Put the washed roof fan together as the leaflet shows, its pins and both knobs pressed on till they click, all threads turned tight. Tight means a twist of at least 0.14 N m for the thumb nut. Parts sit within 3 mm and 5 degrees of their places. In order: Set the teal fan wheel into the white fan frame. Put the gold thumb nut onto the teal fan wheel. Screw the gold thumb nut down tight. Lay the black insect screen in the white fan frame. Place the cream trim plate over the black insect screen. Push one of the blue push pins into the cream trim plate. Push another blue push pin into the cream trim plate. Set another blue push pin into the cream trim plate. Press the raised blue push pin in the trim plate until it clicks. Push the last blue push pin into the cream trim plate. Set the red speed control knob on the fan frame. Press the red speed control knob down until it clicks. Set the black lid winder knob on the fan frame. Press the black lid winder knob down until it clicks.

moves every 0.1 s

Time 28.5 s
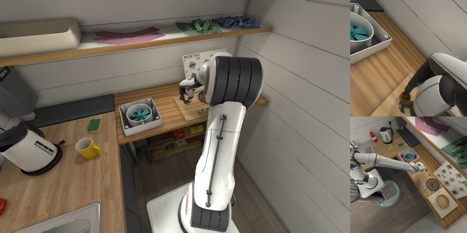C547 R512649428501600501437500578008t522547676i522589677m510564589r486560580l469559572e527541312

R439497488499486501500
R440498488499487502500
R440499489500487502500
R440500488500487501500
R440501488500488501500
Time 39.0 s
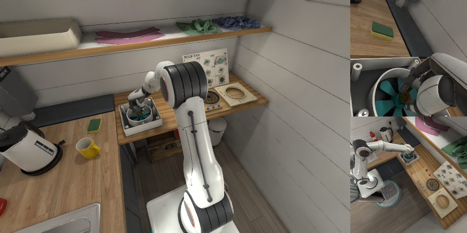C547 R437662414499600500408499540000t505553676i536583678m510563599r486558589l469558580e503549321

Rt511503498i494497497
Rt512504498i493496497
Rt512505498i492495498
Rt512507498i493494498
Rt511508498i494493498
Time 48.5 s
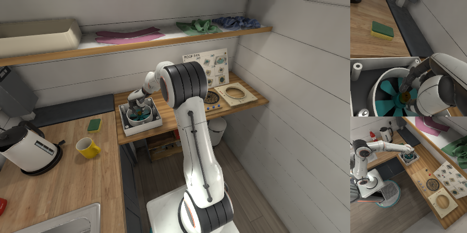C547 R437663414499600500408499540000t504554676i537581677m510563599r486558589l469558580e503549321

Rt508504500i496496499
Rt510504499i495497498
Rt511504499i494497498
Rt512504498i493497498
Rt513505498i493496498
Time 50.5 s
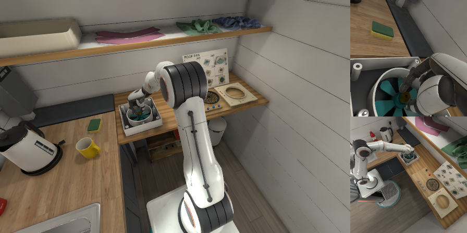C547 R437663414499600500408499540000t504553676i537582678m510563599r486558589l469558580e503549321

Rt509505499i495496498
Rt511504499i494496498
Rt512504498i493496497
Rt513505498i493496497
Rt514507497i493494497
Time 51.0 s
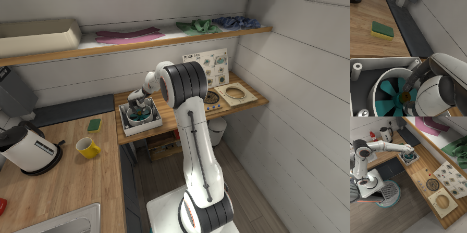C547 R437663414499600500408499540007t511547676i528588677m510563599r486558589l469558580e503549321

Rt512508498i494493498
Rt510509498
Rt504500500i498500500
Rt502497500i499503500
Rt500496499i500504499
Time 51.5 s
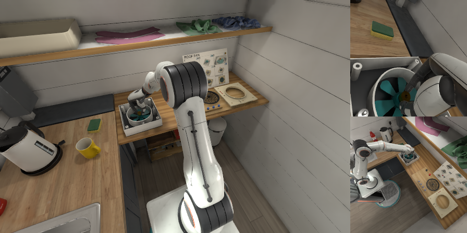C547 R437663414499600500408499540012t520544676i522591678m510563599r486558589l469558580e503549321

Rt496498499i505502499
Rt488502500i511499500
Rt484507500i516494500
Rt485509500i513492500
Rt494509500i507491500
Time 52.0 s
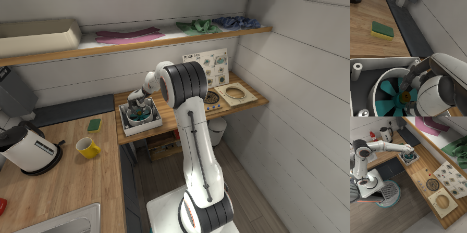C547 R437663414499600500408499540004t502550676i539586677m510563599r486558589l469558580e503549321

Rt502509499i499491499
Rt508510499i495490498
Rt509506500i495494499
Rt508505500i496496499
Rt509504499i496496498
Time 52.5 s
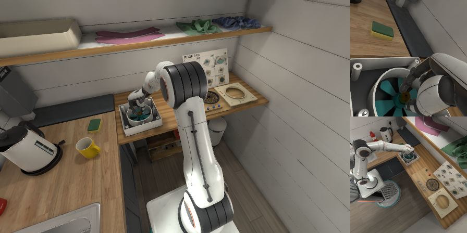C547 R437663414499600500408499540000t505553676i536582678m510563599r486558589l469558580e503549321

R501500499t509504499i495496498
Rt511504498i494497497
Rt512505498i493496498
Rt512506498i492495498
Rt512507498i493494498
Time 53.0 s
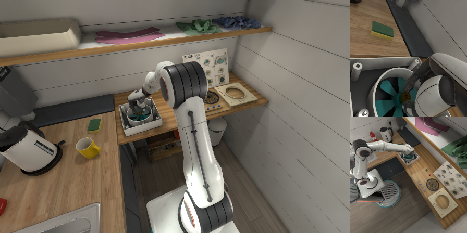C547 R437663414499600500408499540007t514548676i526588678m510563599r486558589l469558580e503549321

Rt511508497i495493497
Rt506500499i497501499
Rt503498499i498503499
Rt501496500i499504500
Rt498497500i503503500
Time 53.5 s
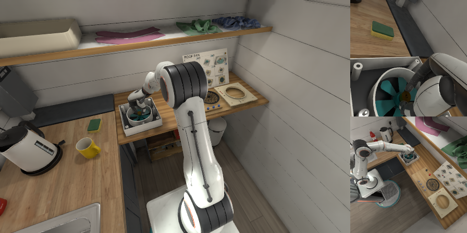C547 R437663414499600500408499540013t520544676i522592677m510563599r486558589l469558580e503549321

Rt491500500i509500500
Rt485505500i515496500
Rt484509500i515492500
Rt490509500i509491500
Rt498509499i501491499
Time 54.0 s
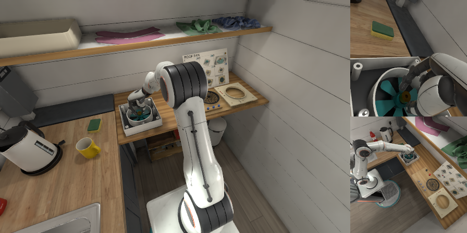C547 R437663414499600500408499540001t502551676i540584677m510563599r486558589l469558580e503549321

Rt505509499i496491498
Rt508509499i495491498
Rt508505500i496495499
Rt508505500i496495499
Rt509504499i495496498
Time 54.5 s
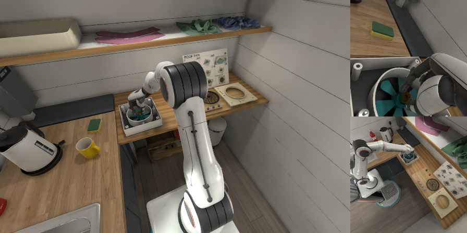C547 R437663414499600500408499540000t505553676i536582678m510563599r486558589l469558580e503549321

Rt511504499i494496498
Rt512504498i493496497
Rt513505498i493496497
Rt513506497i493494497
Rt512508498i494493498
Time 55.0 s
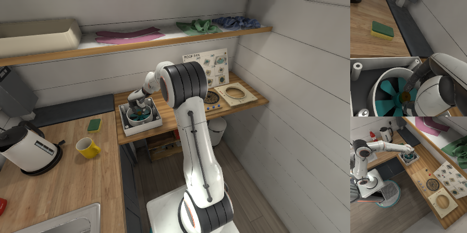C547 R437663414499600500408499540008t514546676i525589678m510563599r486558589l469558580e503549321

Rt510509498
Rt505500500i498501500
Rt502497499i499503499
Rt500496499i501503499
Rt494498500i506501500
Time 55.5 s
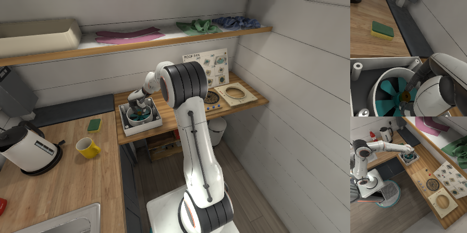C547 R437663414499600500408499540014t520543676i523593677m510563599r486558589l469558580e503549321

Rt487503500i513497500
Rt483508500i515493500
Rt487510500i512491500
Rt495509500i504492500
Rt504509500i498491499
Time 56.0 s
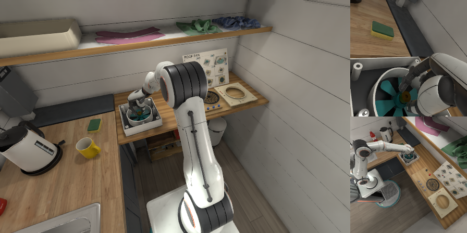C547 R437663414499600500408499540001t501552676i540584678m510563599r486558589l469558580e503549321

Rt508509499i495491498
Rt509506499i496494498
Ri496495498
Rt509504499i495496498
Rt510504499i495496498
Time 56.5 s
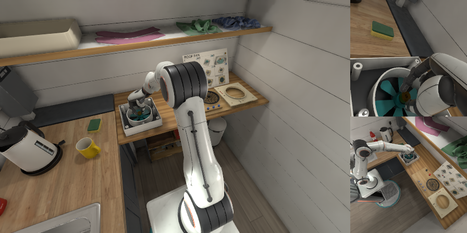C547 R437663414499600500408499540000t506552676i535584678m510563599r486558589l469558580e503549321

Rt511504498i494496497
Rt512505498i493495497
Rt512506498i493495498
Rt511507498i493494498
Rt510508498
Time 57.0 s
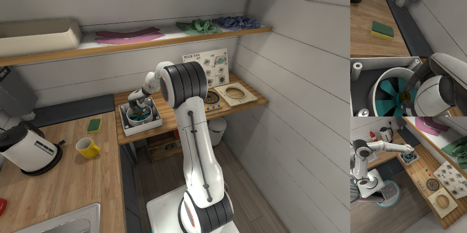C547 R437663414499600500408499540007t516547676i525589678m510563599r486558589l469558580e503549321

Rt505499499i497501499
Rt503497499i499503499
Rt501496500i499504500
Rt496497500i503503500
Rt489501500i510500500
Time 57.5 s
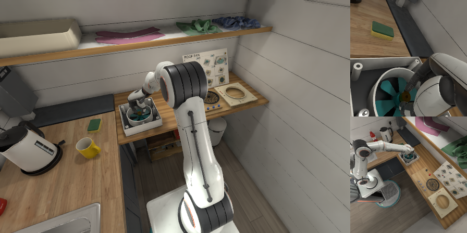C547 R437663414499600500408499540014t518543676i524593677m510563599r486558589l469558580e503549321

Rt484506500i515495500
Rt485509500i515491500
Rt492509500i508491500
Rt500509499i500491499
Rt507510499i495491498
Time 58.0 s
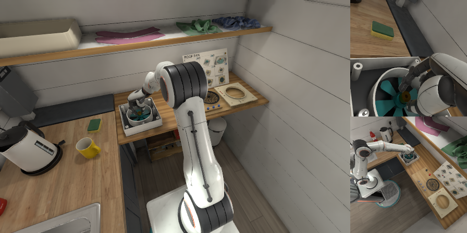C547 R437663414499600500408499540000t503554676i539582677m510563599r486558589l469558580e503549321

Rt508509499i495492498
Rt508505500i496495499
Rt509504499i496496498
Rt510503499i495496498
Rt511503499i494496498
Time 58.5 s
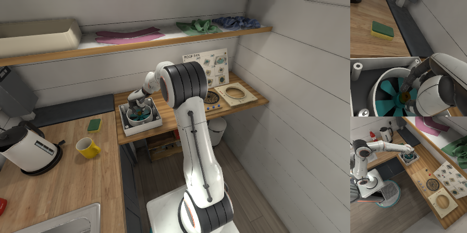C547 R437663414499600500408499540001t507552676i534584678m510563599r486558589l469558580e503549321

Rt512504499i493496498
R501500499t513505498i493495498
Rt513507497i493494497
Rt511508497i494493497
Rt509509497
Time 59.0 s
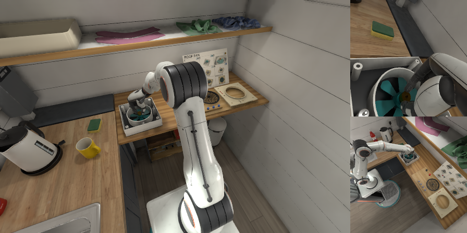C547 R437663414499600500408499540009t518546676i523589677m510563599r486558589l469558580e503549321

Rt504499500i498502500
Rt502496500i500504500
Rt499497500i502504500
Rt492499500i507501500
Rt485504500i513497500
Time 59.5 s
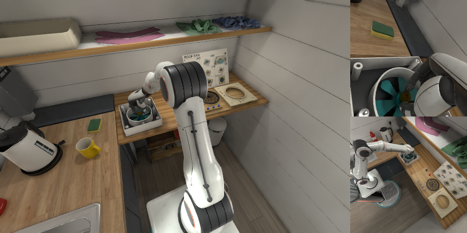C547 R437663414499600500408499540014t515543676i527593678m510563599r486558589l469558580e503549321

Rt483508500i515492500
Rt489509500i511491500
Rt498509499i504491499
Rt505510499i497491498
Rt508510499i495491498
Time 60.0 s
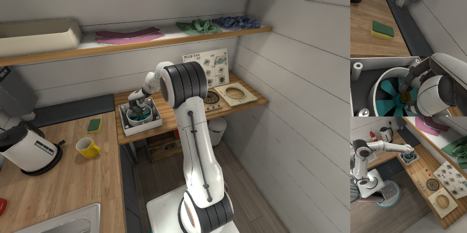C547 R437663414499600500408499540000t503554676i538582677m510563599r486558589l469558580e503549321

Rt508506500i495494499
Rt508505499i496495498
Rt509504499i495496498
Rt511504498i494496497
Rt512504499i493496498
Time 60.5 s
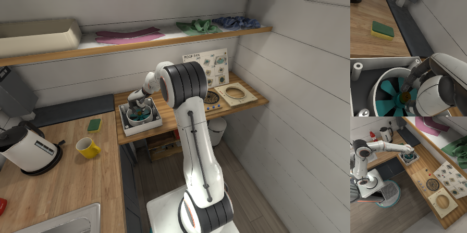C547 R437663414499600500408499540002t507551676i533585678m510563599r486558589l469558580e503549321

Rt513505498i493495497
Rt513506498i493494498
Rt512508497i494493497
Rt510509498i496492498
Rt505500500i497501500
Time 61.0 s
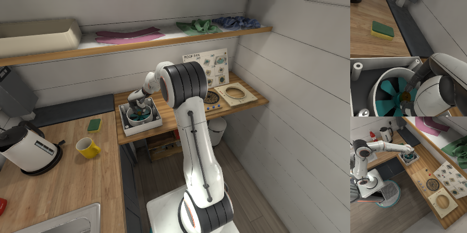C547 R437663414499600500408499540009t519546676i523589678m510563599r486558589l469558580e503549321

Rt503497500i499504500
Rt501496499
Rt495498499i505502499
Rt487502500i511498500
Rt483507500i515494500
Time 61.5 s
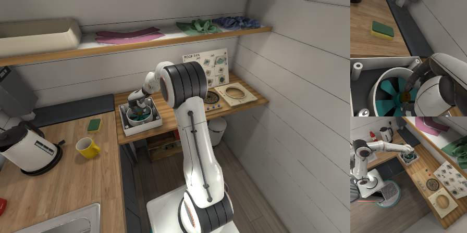C547 R437663414499600500408499540012t512544676i530592678m510563599r486558589l469558580e503549321

Rt485509500i513492500
Rt494509499i507492499
Rt502509500i499491499
Rt507510499i495491498
Rt509506500
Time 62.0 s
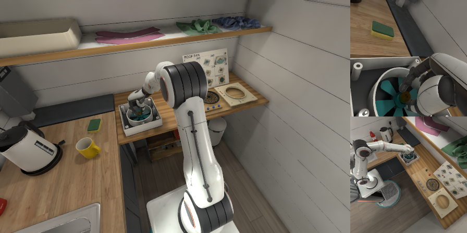C547 R437663414499600500408499540000t503554676i537582677m510563599r486558589l469558580e503549321

Ri496495498
Rt509504499i496495498
Rt510504499i495496498
Rt512504499i494496498
Rt513504498i493496497
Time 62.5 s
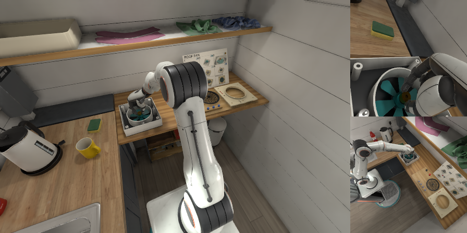C547 R437663414499600500408499540003t508550676i532586678m510563599r486558589l469558580e503549321

Rt513505498i492495497
Rt513507498i493494498
Rt511508498i495492498
Rt506500500i496500500
Rt503498499i498502499
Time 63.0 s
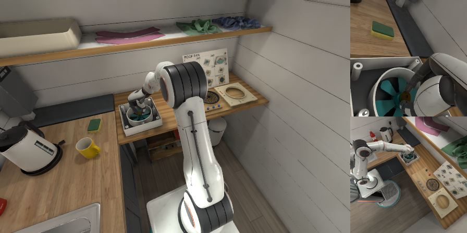C547 R437663414499600500408499540010t519545677i522590678m510563599r486558589l469558580e503549321

Rt501496499i499504499
Rt498497499i503503499
Rt491500500i509500500
Rt485505500i515495500
Rt484509500i515492500
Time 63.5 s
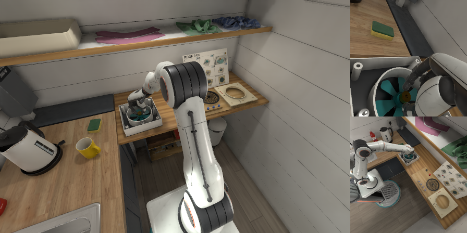C547 R437663414499600500408499540010t508545676i534590677m510563599r486558589l469558580e503549321

Rt490510500i509492500
Rt498509500i501492500
Rt506510500i496491499
Rt508509499i495491498
Rt508505499i496494498
